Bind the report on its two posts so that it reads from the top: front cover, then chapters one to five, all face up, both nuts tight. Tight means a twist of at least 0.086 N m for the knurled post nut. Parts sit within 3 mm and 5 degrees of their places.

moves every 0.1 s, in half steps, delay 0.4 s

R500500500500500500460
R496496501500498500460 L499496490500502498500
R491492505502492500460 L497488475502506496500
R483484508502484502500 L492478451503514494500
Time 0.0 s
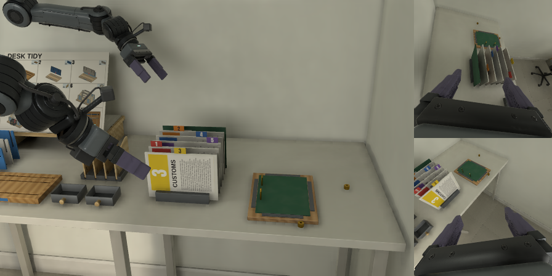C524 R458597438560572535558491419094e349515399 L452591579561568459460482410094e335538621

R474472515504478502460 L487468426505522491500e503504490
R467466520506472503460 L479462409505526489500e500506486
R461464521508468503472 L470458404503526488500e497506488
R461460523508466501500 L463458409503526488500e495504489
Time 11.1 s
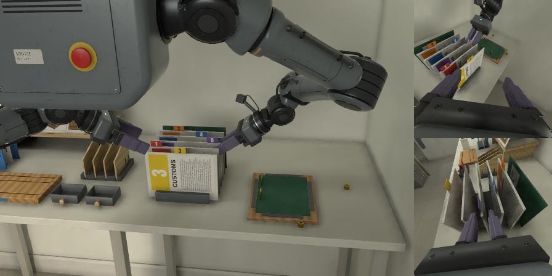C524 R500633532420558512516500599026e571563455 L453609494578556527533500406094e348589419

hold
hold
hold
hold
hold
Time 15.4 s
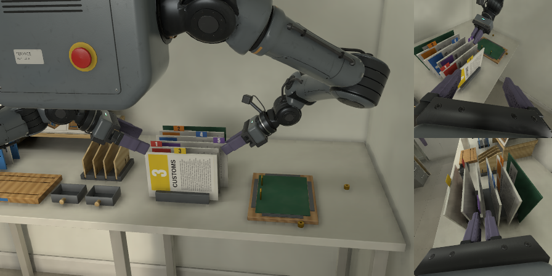C524 R505633531419558512515500599005e573561455 L453609494578556527533500406094e348589419

R506470499
R512448499500502502500
R516424498497502506500
R518406498495504507500
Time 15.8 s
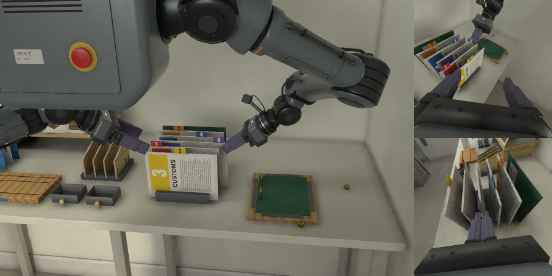C524 R505632531420558512515500599004e573560455 L452609494578556527533500406094e348589419

R520398498495506507500
R520394498495508509500
R521396496495508509500
R521402495493508509500
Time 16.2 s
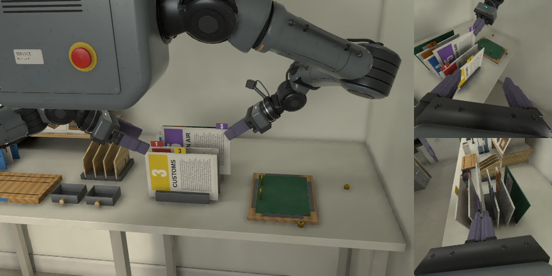C524 R508617530419557513517503598004e577553451 L453609494578556527533500406094e348589419

R521416493492512513500
R522448487490516517500
R525478479486518518500
R525498475483520522500
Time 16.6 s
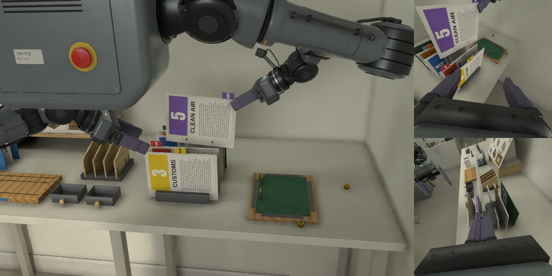C524 R513594530416553515523509597004e582541445 L453609494578556527533500406094e348589419

R523510475483522524500
R524514473483524522500
R526514471483524522500
R527514473483524524500
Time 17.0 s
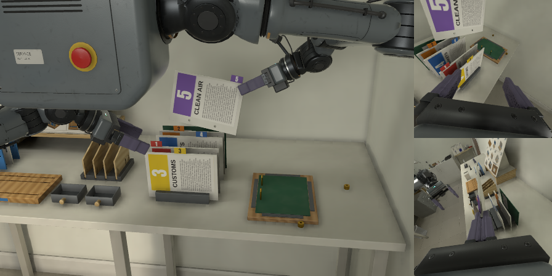C524 R518587526412543522534523591004e584529435 L453609494578556527533500406094e348589419

R527512473483524524500
R527512473483522522500
R527514473483522522500
R525514475485524524500
